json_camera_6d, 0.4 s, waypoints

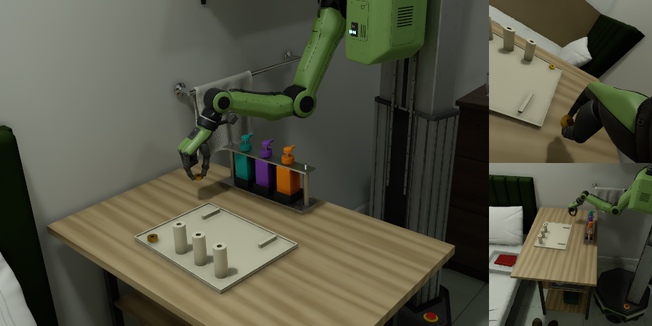R -137 33 1592, 10 91 41, -84 30 -46, 11, tips 15 28 124, 15 63 125, 7 45 63, -10 43 56. Base. Camera 1505, -5 -92 -40
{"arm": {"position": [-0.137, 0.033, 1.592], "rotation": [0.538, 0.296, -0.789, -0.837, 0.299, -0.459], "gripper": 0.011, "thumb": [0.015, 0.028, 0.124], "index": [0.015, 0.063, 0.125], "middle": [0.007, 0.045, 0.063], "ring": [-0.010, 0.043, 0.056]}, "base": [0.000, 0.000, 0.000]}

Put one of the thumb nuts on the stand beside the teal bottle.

{"arm": {"position": [-0.136, 0.033, 1.590], "rotation": [0.540, 0.291, -0.790, -0.835, 0.299, -0.461], "gripper": 0.000, "thumb": [0.017, 0.049, 0.117], "index": [0.018, 0.043, 0.118], "middle": [0.007, 0.045, 0.063], "ring": [-0.010, 0.043, 0.056]}, "base": [0.000, 0.000, -0.049]}
